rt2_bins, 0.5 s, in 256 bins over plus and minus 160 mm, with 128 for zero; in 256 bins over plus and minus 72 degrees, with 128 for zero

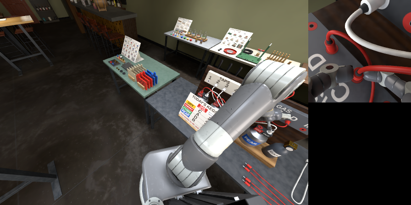R 222 -744 1050, -3 -84 -55, 58 43 -69, 11, tips 0 -20 158, 30 95 176, 0 14 159, -30 107 171. Base. Camera 15 142 1669, 62 -12 -77, -19 -98 0

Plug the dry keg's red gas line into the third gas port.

0 130 123 128 128 128 128 255 128 128 128 128 128 128 128 128 128 128 128 128 128 128 128
